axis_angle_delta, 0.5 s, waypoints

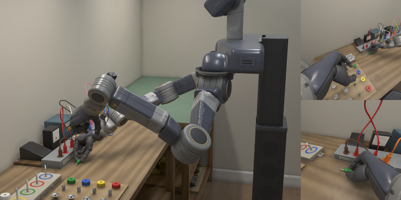R 624 121 14, 7 57 -82, 100 -3 6, 0, tips 17 36 124, 16 56 126, 6 44 69, -9 40 61, -20 39 55. L 458 401 232, -9 -49 -87, -99 17 0, 14, tips 14 -26 124, 15 -67 125, 7 -43 74, -10 -40 66, -21 -39 60. Base. Camera -70 1728 681, 23 -94 -24, -97 -24 0

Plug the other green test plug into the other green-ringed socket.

right position: 0.0 0.0 -0.1; rotation: -0.85 -0.47 -0.24 0.1; thumb: 0.2 2.8 -1.3; index: 0.6 -2.9 -1.5; middle: 0.0 0.0 -0.5; ring: 0.0 0.1 -0.4; little: 0.0 0.1 -0.3
left position: 0.0 0.0 0.0; gripper: 1.4; thumb: 0.0 0.0 0.0; index: 0.0 0.0 0.0; middle: 0.0 0.0 0.0; ring: 0.0 0.0 0.0; little: 0.0 0.0 0.0
base: 0.0 0.0 0.0
